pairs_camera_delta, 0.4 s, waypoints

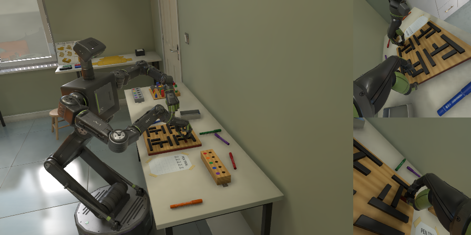R 51 102 1617, 30 89 34, 93 -35 11, 10, tips 15 33 124, 24 57 125, 6 58 125, -10 42 56, -22 42 51. L -36 -22 1832, 7 91 41, -27 -38 88, 27, tips 14 -26 124, 24 -68 126, 7 -68 125, -10 -40 66, -21 -39 59. Base. Camera 832, -7 -90 -42

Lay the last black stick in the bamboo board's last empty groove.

R: position x=+0 y=+0 z=+0 grip=-10 thumb thumb_x=+2 thumb_y=+17 thumb_z=-6 index index_x=-2 index_y=-9 index_z=-3 middle middle_x=+0 middle_y=-8 middle_z=-4 ring ring_x=+0 ring_y=+0 ring_z=+0 little little_x=+1 little_y=+0 little_z=+1 | L: position x=+29 y=-18 z=+35 rotation rx=-1.3 ry=-24.5 rz=-11.4 grip=-1 thumb thumb_x=+0 thumb_y=+0 thumb_z=+0 index index_x=-1 index_y=+0 index_z=+0 middle middle_x=+0 middle_y=+1 middle_z=+0 ring ring_x=+0 ring_y=+0 ring_z=+0 little little_x=+0 little_y=+0 little_z=+0 | base forward=+0 left=+0 turn_left=+0.0
